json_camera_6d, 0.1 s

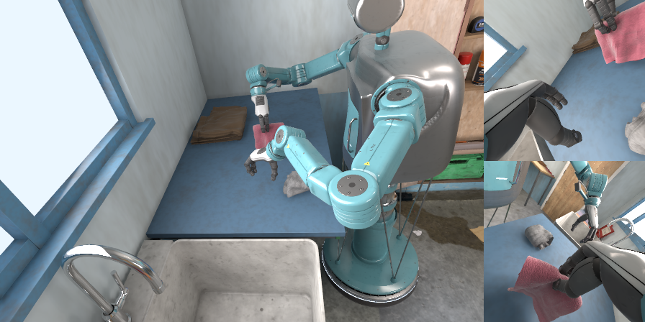R 99 -132 1173, 17 80 58, -9 60 -80, 5, tips 16 31 124, 22 50 125, 6 52 126. L 74 46 986, 10 75 65, 84 29 -46, 60, tips 15 -10 124, 21 -84 126, 4 -84 125. Base. Camera 1634, -17 -78 -61
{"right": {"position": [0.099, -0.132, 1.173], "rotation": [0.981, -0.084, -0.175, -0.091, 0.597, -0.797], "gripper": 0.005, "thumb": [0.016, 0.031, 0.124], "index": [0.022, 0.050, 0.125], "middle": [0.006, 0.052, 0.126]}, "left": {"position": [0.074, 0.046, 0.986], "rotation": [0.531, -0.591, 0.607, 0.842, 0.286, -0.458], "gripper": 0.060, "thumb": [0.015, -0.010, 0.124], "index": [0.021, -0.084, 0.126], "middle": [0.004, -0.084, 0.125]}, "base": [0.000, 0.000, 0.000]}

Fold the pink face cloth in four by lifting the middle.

{"right": {"position": [0.099, -0.132, 1.173], "rotation": [0.981, -0.086, -0.175, -0.091, 0.596, -0.798], "gripper": 0.000, "thumb": [0.020, 0.072, 0.104], "index": [0.017, 0.022, 0.109], "middle": [0.005, 0.037, 0.117]}, "left": {"position": [0.074, 0.046, 0.986], "rotation": [0.531, -0.591, 0.607, 0.842, 0.286, -0.458], "gripper": 0.060, "thumb": [0.015, -0.009, 0.124], "index": [0.021, -0.084, 0.126], "middle": [0.004, -0.085, 0.125]}, "base": [0.000, 0.000, 0.000]}
